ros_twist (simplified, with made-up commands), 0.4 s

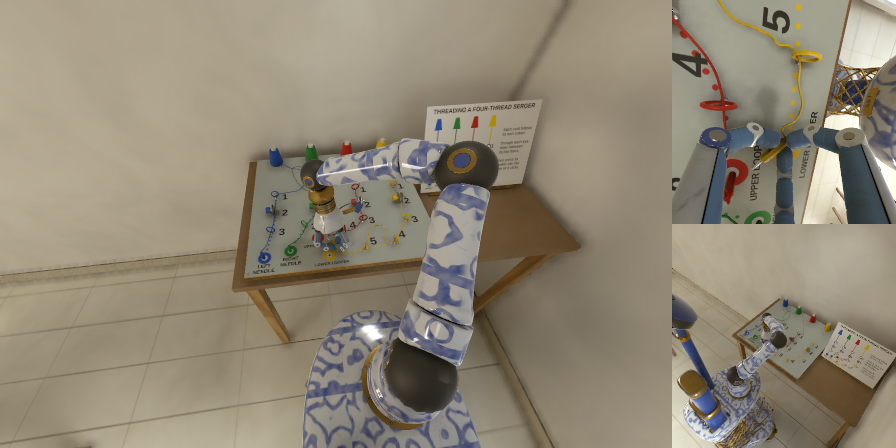R 423 92 800, -23 -19 -95, -92 35 15, 10, tips 0 -13 132, 10 6 131, -11 7 133. Base. Head -6 51. Camera 15 143 1427, 62 -7 -78, -11 -99 0

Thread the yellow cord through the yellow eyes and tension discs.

twist: {linear: {x: 0.004, y: -0.002, z: -0.030}, angular: {x: -0.04, y: 0.05, z: 0.32}}
gripper: {position: 0.007}
thumb: {thumb_x: 0.000, thumb_y: 0.000, thumb_z: 0.000}
index: {index_x: 0.000, index_y: 0.000, index_z: 0.000}
middle: {middle_x: 0.000, middle_y: 0.000, middle_z: 0.000}
cmd_vel: {linear: {x: 0.000, y: 0.000}, angular: {z: 0.000}}
head: {pan: 0.00, tilt: 0.00}
